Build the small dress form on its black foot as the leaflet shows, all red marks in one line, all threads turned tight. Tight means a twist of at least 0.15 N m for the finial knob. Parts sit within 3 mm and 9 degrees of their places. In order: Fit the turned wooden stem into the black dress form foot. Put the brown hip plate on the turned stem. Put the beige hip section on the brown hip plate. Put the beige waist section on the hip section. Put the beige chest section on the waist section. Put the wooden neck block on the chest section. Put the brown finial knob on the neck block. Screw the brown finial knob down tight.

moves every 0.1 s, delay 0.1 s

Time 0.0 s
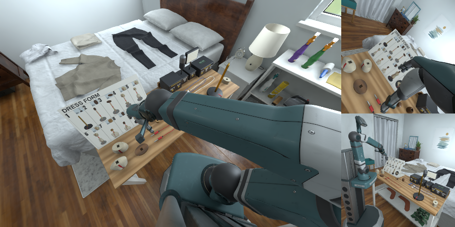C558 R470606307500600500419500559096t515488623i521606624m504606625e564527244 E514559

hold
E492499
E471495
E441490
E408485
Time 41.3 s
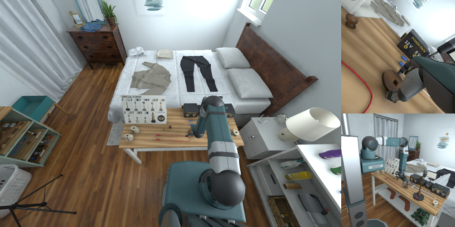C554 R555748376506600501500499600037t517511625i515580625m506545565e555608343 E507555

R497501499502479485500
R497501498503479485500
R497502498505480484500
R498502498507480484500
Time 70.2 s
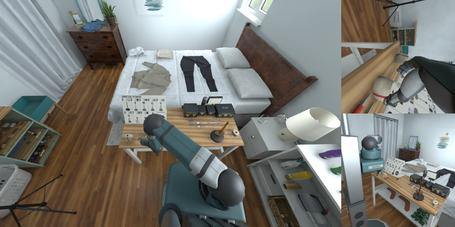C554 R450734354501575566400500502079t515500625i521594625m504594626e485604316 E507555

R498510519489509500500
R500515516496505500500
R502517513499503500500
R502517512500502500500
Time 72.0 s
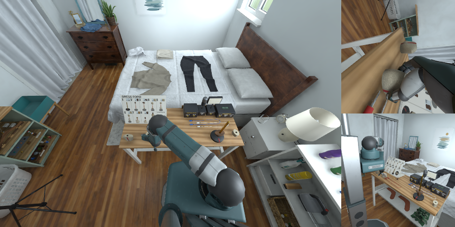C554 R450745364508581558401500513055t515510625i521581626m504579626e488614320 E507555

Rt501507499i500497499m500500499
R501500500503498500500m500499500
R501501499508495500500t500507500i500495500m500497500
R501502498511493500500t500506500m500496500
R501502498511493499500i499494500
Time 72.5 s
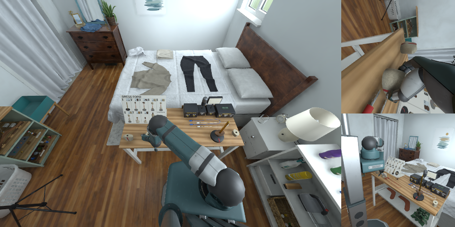C554 R450745364506578562401500510054t515512624i521581625m504580625e488615320 E507555

R501501499508495499500
R501501499504498500500
hold
R500500500501500500500
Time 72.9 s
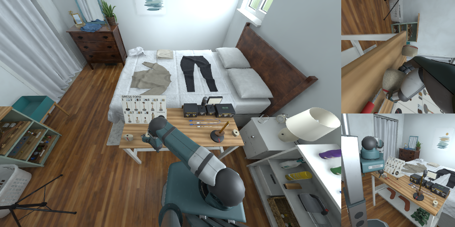C554 R450745364502570571400500503053t515511625i521580626m504579626e487619319 E507555

hold
hold
R501488500497502500500
R504474501494504500500
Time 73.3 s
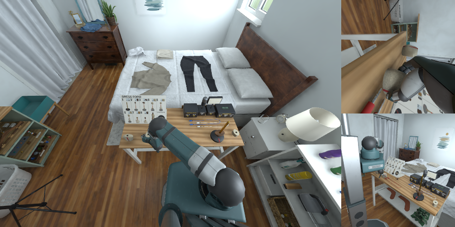C554 R450745364502570571400500503053t515511625i521580626m504579626e487617319 E507555

R518464501493507501500
R534461499493509501500
R548463497495510500500
R556466497498509500500
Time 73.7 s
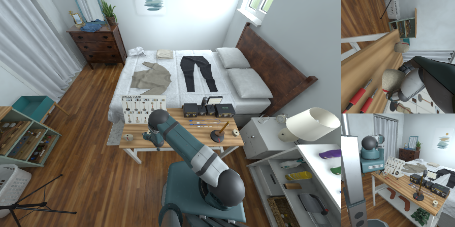C554 R458732363507576565401500512053t515511625i521580626m504579626e490602321 E507555

R558467497500509500500
R558466498500510500500
R559466500500511500500
R560466502500512499500
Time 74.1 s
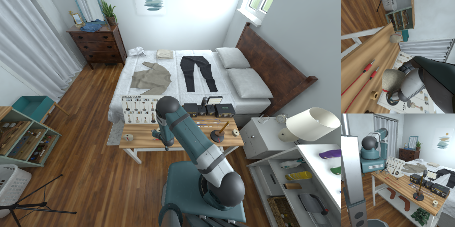C554 R484716361517577561404499528053t515511625i521580626m504579626e504583326 E507555

R560466506500513499500
R560467509501514499500
R560469512501515500500
R560470513500516500500
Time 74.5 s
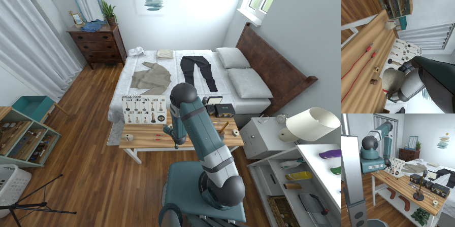C554 R505704362527577558410500543053t515511625i521580626m504579626e516572327 E507555

R561471514500516499500
R562471513500516499500
R563471511500516499500
R563471508500516499500
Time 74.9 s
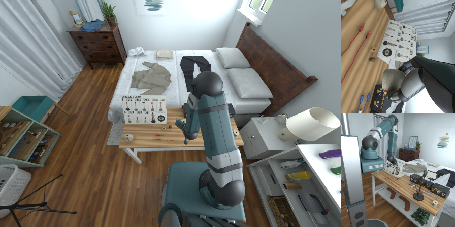C554 R530691366539577550422500562053t515511625i521580626m504579626e534560325 E507555

R563472504500516499500
R564472501501517499500
R564472498501517499500t499507499i501495499
R564472496500517499500
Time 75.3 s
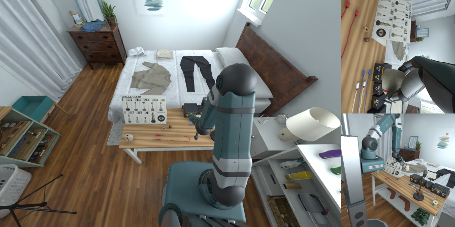C554 R555679367550577540438500578053t515511625i521580626m504579626e549549316 E507555

R564474494500517499500
R565478493500517499500
R568486495500517499500
R569494499500516499500
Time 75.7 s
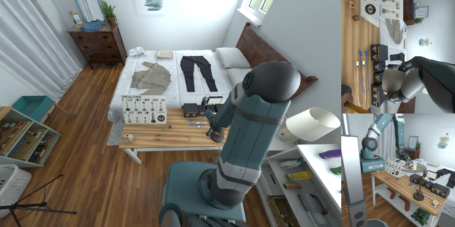C554 R581669365558577527458499591053t514511624i522579625m504578626e560541304 E507555

R563501502500514499500
R553505503500511499500
R536505502500507499500
R520503501500504500500
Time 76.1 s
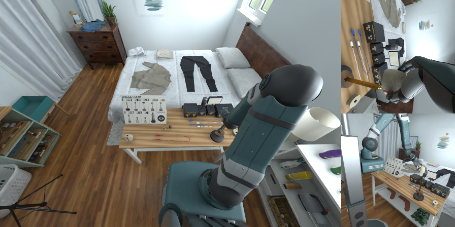C554 R606668364562577515477500597053t514511624i522579625m504578626e569542302 E507555

R509502501
R504501500t501507500i499496500m501498499
R502500500500500499500
hold
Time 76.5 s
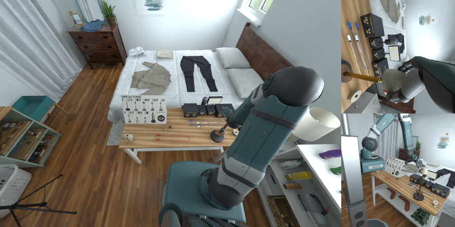C554 R611670364562577513481500598053t514511624i522580625m504579625e572544303 E507555

hold
hold
hold
R501507500499501501500
R502514501499502503500
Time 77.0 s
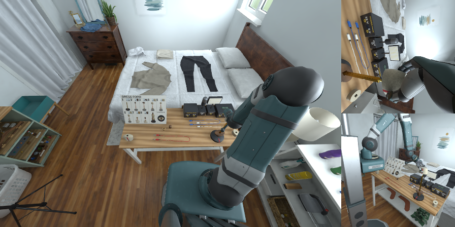C554 R611669365563577513480500598053t515511624i521580625m504579625e572544303 E507555

R502516501
R501514501
R499512500
R499510500
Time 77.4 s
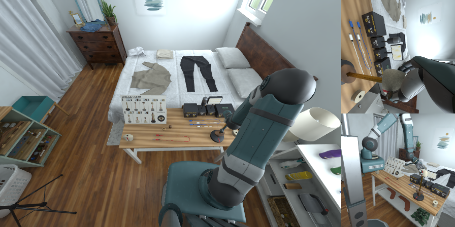C554 R612676365561579511482500598053t515511624i521580625m504579625e575548307 E507555

R500511500
R500514500
R500523500t501508500m499497499
R500532500
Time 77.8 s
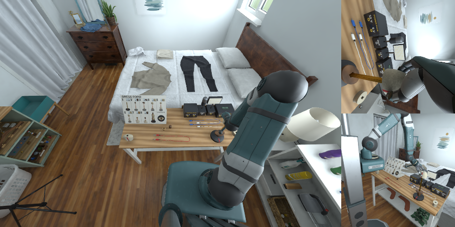C554 R612681365561578511482500598053t515511624i521580625m504579625e577552311 E507555

R500540500
R500544500
R500546500
R500545500
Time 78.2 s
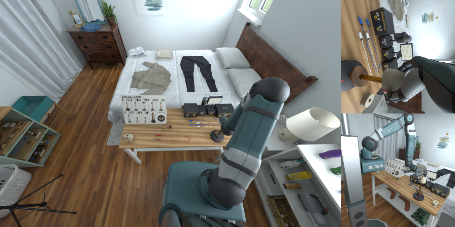C554 R612697365561579511482500598053t516511625i521580625m503578625e582566321 E507555

R500544500
R500542500
R500533500
R499523500
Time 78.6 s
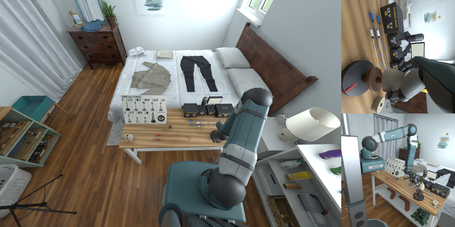C554 R612716365561579511482500598053t516511625i521580625m503578625e587584329 E507555

R499515500t499507500m501498500
R500511500
hold
R500501500
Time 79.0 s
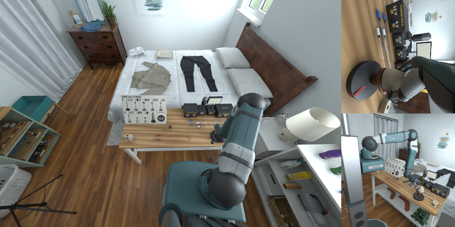C554 R612724365561578511482500598053t516511625i521580625m504579625e588591331 E507555

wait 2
Rt500504500i500498500m500499500
Rt501500500i500499500m500499500
Rt500498500i500502500m500502500
Rt500496500i500504500m500504500
Rt500491500i500510500m500512500
Rt500493500m500510500
